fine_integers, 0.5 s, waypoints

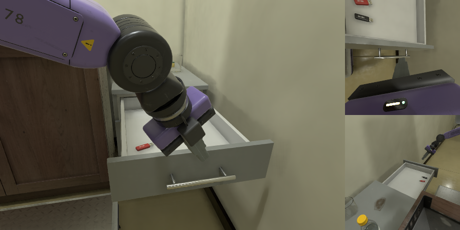R 585 -128 118, 49 30 -82, 81 19 56, 0. Camera 440 -471 367, 21 89 -41, 97 -23 2
58523,-12795,11845,16766,22362,8272,0

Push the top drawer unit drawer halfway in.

59704,-11677,7223,19051,20919,8797,79
